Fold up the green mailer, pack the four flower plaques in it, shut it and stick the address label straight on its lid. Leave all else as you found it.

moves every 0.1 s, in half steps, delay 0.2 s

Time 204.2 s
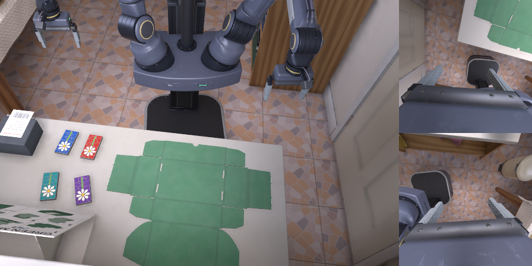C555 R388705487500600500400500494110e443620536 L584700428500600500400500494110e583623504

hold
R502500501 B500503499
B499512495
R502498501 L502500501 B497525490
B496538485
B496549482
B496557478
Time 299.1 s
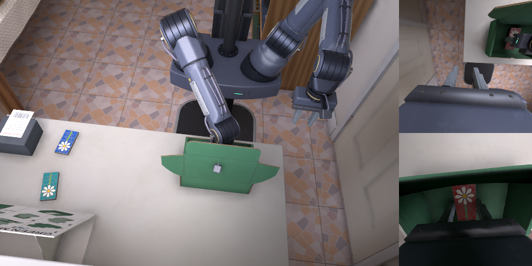C555 R532751387500600500401500511049e497647441 L592693398500600501401500514036e610616473

hold
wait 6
R498500503
hold
hold
hold
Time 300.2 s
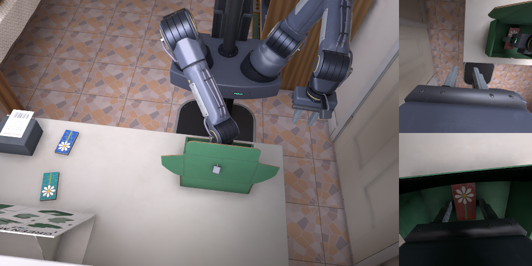C555 R532751388500600499401500511066e497647441 L592693398500600501401500514036e610616473

R499446502e488480513
R496394502500500500508e482458531
R485378504e476450539
R466398509e471458538
R426436515e451466538
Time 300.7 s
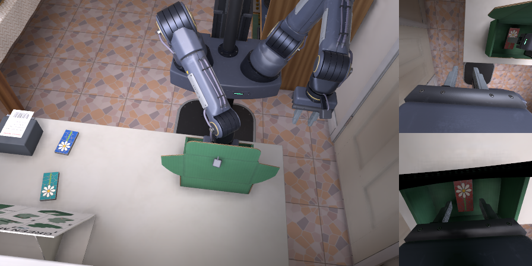C555 R531735388500600499401501511067e493639447 L592693399500600501401500514036e610616473

R390470523502502501500e436472539
R371492528
R371496528500502500500
R371500528500504500500
R370502527
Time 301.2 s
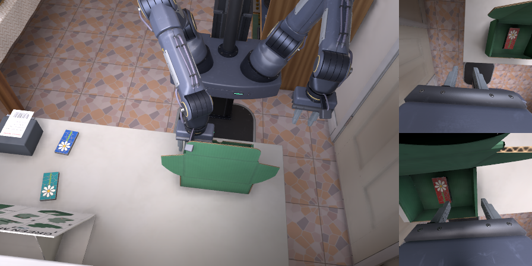C555 R504727393500600499401500512074e478632458 L592693398500600501401500514036e610616473

R374508528502504501500
R371512528
R374514528
R372516527500504500500
R370516527
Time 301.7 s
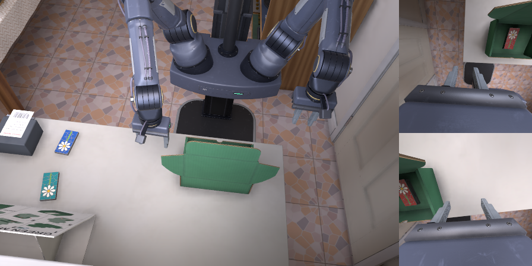C555 R471729399500600500401500515074e464630467 L592693398500600501401500514036e610616473

R371516528499504502500
R374514528499504502500
R372514527
R372516527502504501500
R372516527
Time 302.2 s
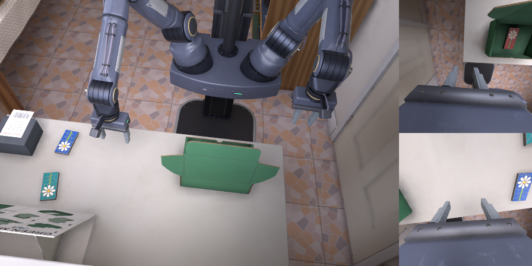C555 R438733406500600500402500518074e453633471 L592693399500600500401500514036e610616473

R372516527
R377516527500502500500e449542504
R378516526
R391514525
R434506515
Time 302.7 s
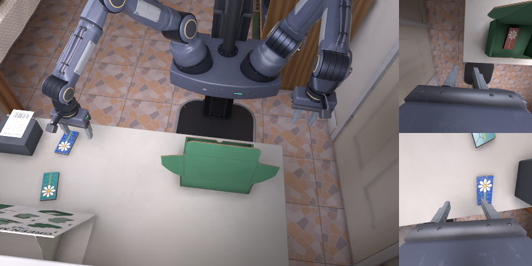C555 R405738413500600501402500520074e441643472 L592693399500600500401500514036e610616473

R475500506
hold
hold
hold
hold
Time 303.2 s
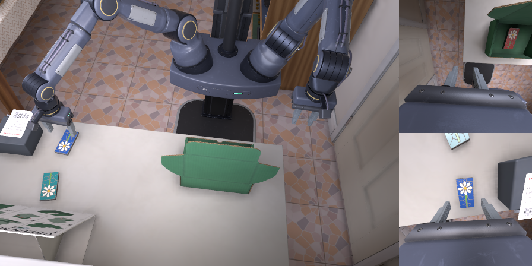C555 R396739414500600500402500520074e438647472 L592693399500600501401500514036e610616473

R504498501
hold
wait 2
R500526503
R499556502
R498568503
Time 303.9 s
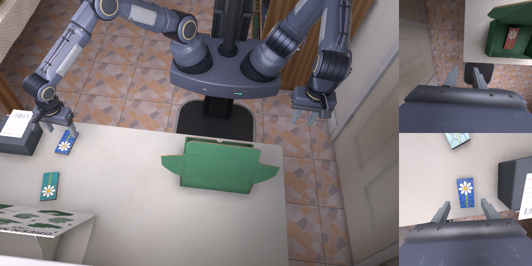C555 R396739414500600500402500520074e437648471 L592693399500600501401500514036e609616473

R499554502
R500538503
R502522501
R502508501
hold
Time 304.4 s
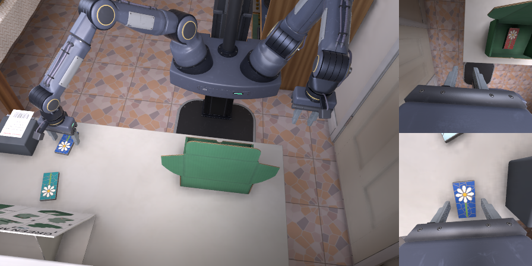C555 R396754414500600501402500520074e435654468 L592693398500600500401500514036e610616473

R502498501
R502498501499500502460
R502498501499500502460
R502496501500500500460
hold
hold
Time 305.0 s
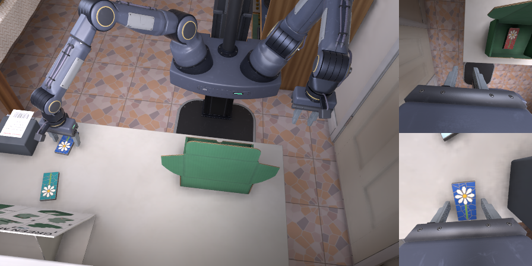C555 R396755414499600500402499520074e435654468 L592693399500600501401500514036e610616473

R502498501500500500460
R502498501499500502490
R502498501499500502490
R502498501500500500490
hold
